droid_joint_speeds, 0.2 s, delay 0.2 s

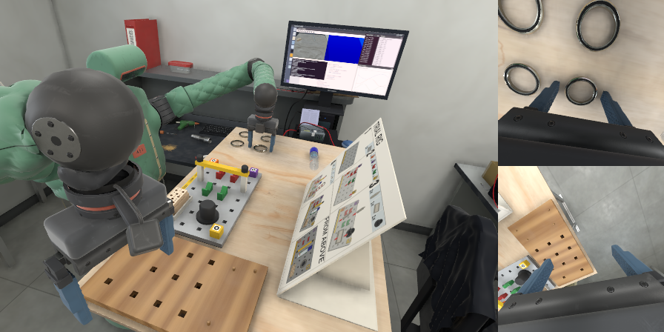R joints -8 116 25 88 115 -105 27, 628 -685 1276, 0 0 -100, -31 -95 0, 110. L joints 116 40 -97 117 -68 90 -18, 631 87 1092, 0 0 -100, 100 -6 0, 78. Torso joints 553. Base. Camera 817 -861 1581, -20 83 -52, 96 27 6

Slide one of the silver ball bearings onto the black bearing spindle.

[0.00, 0.00, 0.00, 0.00, 0.00, 0.00, 0.00, 0.00, 0.00, -0.01, 0.00, -0.01, 0.00, 0.01, 0.00, 0.58, 0.000, 0.000, 0.000, 0.00]
